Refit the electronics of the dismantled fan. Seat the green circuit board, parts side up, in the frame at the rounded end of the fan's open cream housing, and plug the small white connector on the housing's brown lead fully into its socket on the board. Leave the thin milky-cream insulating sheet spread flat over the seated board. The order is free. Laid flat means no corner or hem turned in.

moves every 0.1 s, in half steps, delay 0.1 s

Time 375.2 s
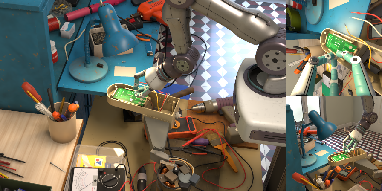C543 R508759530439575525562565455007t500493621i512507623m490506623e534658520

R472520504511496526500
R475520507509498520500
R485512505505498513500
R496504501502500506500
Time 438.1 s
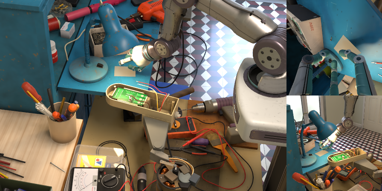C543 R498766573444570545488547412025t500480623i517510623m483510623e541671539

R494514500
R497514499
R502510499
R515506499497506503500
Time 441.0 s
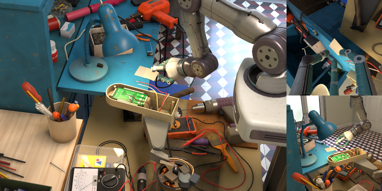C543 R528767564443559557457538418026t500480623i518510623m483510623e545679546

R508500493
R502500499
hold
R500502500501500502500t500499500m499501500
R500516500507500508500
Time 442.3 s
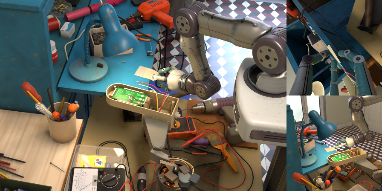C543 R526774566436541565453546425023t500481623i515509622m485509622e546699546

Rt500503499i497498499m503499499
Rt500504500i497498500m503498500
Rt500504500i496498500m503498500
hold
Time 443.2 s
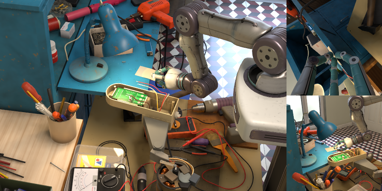C543 R524775568436541565453546425005t500491622i508505622m492505622e546699546

Rt500502499
R501500497m502499499
hold
Rt500501500
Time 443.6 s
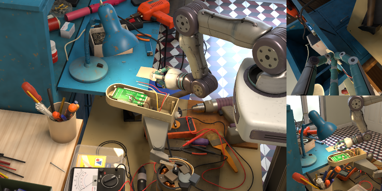C543 R524775567436541565453546425002t500492622i506504622m493504622e546699546

hold
Ri498499499
hold
R502494499
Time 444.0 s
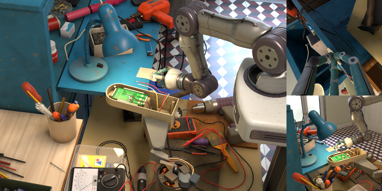C543 R524775567436541565453546424001t500493622i506504622m493504622e546699546

R503482497t500501499
R503472497
R505470496
R505472496t500501500
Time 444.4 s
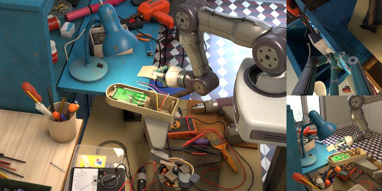C543 R525771567436541565453546424001t500493622i506504622m493504622e546696546

R505472496
R503476497
hold
hold
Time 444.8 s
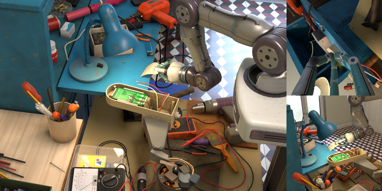C543 R526766566436541565453546424001t500493622i506504622m493504622e545691546

hold
hold
R493474492496498499500
R483448483489496498500
R476436474482496498500
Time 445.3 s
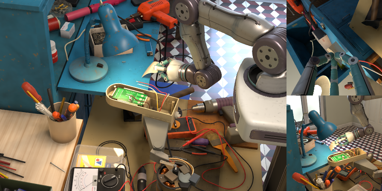C543 R525762565435543563454544423001t500493622i506504622m493504622e545689546

R470440470479496501500
R461452463473496503500
R452466455467498503500
R448476448463500503500
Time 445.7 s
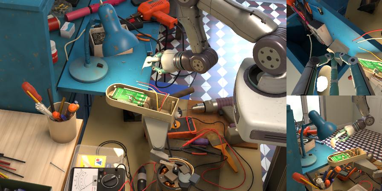C543 R518751558434552554456530416001t500493622i506504622m493504622e542670540

R447486445463500503500
R454496446466502501500
R463502449469504502500
R473508454473504503500
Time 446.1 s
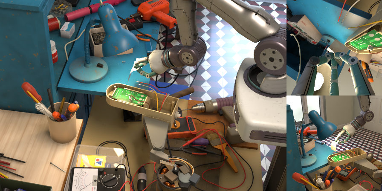C543 R508750547433563540454507411001t500493622i506504622m493504622e539658530

R482512460479504501500
R489508476
R497502491496500499500
hold
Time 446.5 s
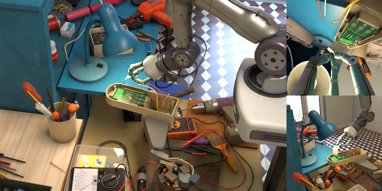C543 R505752540434567533452496412001t500493622i506504622m493504622e537657525

hold
R490508495501498502500
R480516492501496502500
R485522488500494500500
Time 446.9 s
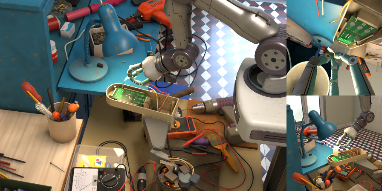C543 R503753539433567532453496412001t500493622i506504622m493504622e536657524

R497524486
R508522487500496500500
R514522486503496501500
R519520487
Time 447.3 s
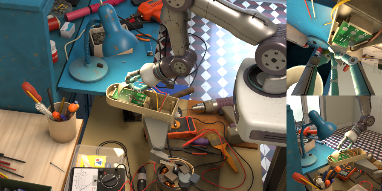C543 R503757537432567531456496410001t500493622i506504622m493504622e533662523

R521518488503496503500
R519516489503496503500
R516514490503496503500
R511506494503498501500
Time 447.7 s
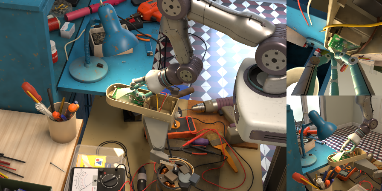C543 R506761534430565531458498409001t500493622i506504622m493504622e531669523

hold
R503500501
hold
R501500502498502501500
R501500502490508501500
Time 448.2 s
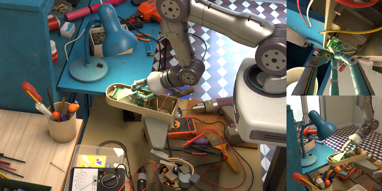C543 R507762534430565531458499409001t500493622i506504622m493504622e531671523

R500498500482514502500
R502498499478518504500
R502498499478518504500
R502498499478518504500
